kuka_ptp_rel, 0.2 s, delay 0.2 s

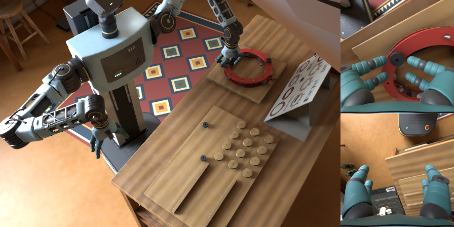R joints 89 72 -69 133 103 -104 -28, 355 -241 214, 0 0 -100, 0 100 0, 112, tips 19 -66 131, 19 66 131, -19 66 131, -19 -66 131. L joints 41 122 -71 125 97 -56 -95, 266 486 57, -1 -1 -100, 18 98 -1, 33, tips 19 25 110, 19 -25 109, -19 -25 110, -19 25 110. Torso joints 639. Base. Camera 1030 -386 1248, -49 32 -81, 62 78 -7

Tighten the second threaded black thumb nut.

L: PTP_REL {A1 -1.26, A2 1.39, A3 -0.31, A4 -0.22, A5 1.04, A6 1.66, A7 23.89}
L: GRIP(33.6)
